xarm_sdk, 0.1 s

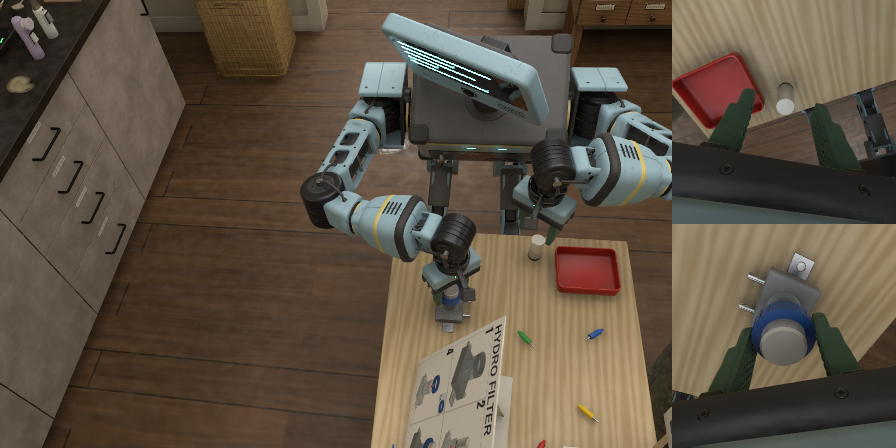R 539 -59 76, 0 0 -100, 60 -80 0, 51. L 435 110 176, -1 1 -100, -57 -82 -1, 52. Base. Camera 1196 -64 1235, -57 -19 -80, -16 98 -12
right.set_servo_cartesian([538.9, -59.3, 75.6, 180.0, 0.1, 36.8])
right.set_gripper_position(395)
left.set_servo_cartesian([435.1, 109.8, 176.0, -179.6, 0.7, -34.6])
left.set_gripper_position(403)
base.move(0.0, 0.0, 0.0)

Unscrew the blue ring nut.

right.set_servo_cartesian([540.6, -59.4, 75.5, 179.5, -0.2, 46.2])
right.set_gripper_position(511)
left.set_servo_cartesian([435.3, 109.9, 176.3, -179.6, 0.7, -34.6])
base.move(-0.2, 0.2, 0.0)
